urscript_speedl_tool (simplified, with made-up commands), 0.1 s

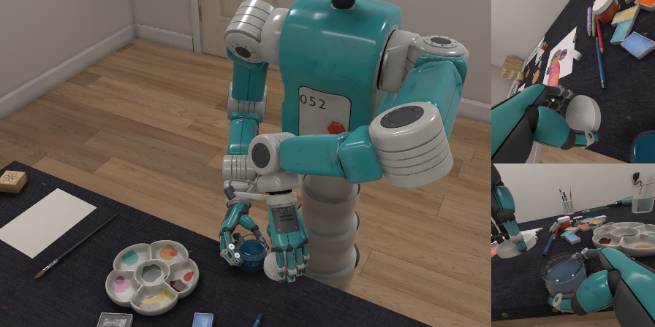R 5 640 593, 55 42 -72, -78 -3 -62, 43, tips 10 5 82, 16 57 83, 4 58 82, -6 27 37, -14 27 34. L 46 593 530, 0 100 0, -20 0 98, 45, tips 10 -4 83, 14 -59 83, 2 -59 83, -9 -54 80, -19 -56 72. Camera 661, 0 61 79, 100 1 0

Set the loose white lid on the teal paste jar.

right: speedl(in_tool([0.000, 0.000, 0.000, 0.00, 0.00, 0.00]), a=5)
right: rq_move(140)
right: set_thumb([0.000, 0.000, 0.000])
right: set_index([0.000, 0.000, 0.000])
right: set_middle([0.000, 0.000, 0.000])
right: set_ring([0.000, 0.000, 0.000])
right: set_little([0.000, 0.000, 0.000])
left: speedl(in_tool([0.039, 0.116, -0.006, 0.00, 0.00, -0.60]), a=5)
left: rq_move(134)
left: set_thumb([0.000, 0.000, 0.000])
left: set_index([0.000, 0.000, 0.000])
left: set_middle([0.000, 0.000, 0.000])
left: set_ring([0.000, 0.000, 0.000])
left: set_little([0.000, 0.000, 0.000])
